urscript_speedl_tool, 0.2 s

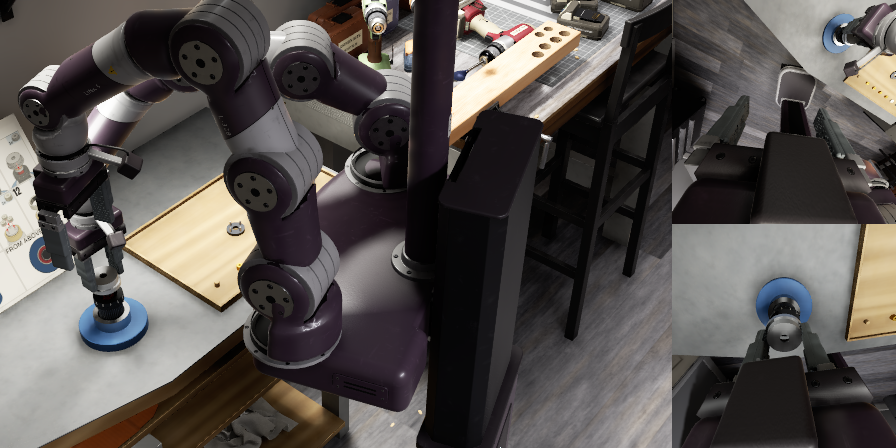R -409 1180 1283, 1 100 0, 65 0 76, 47. L -355 910 1067, 0 100 0, 36 0 93, 94. Base. Camera 1309, -1 64 77, 100 1 0

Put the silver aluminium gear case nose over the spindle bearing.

speedl(in_tool([-0.003, 0.004, 0.033, 0.00, 0.00, 0.00]), a=5) # right
rq_move(154) # right
speedl(in_tool([0.000, 0.000, 0.000, 0.00, 0.00, 0.00]), a=5) # left
rq_move(0) # left
set_base([0.000, 0.000, 0.00])
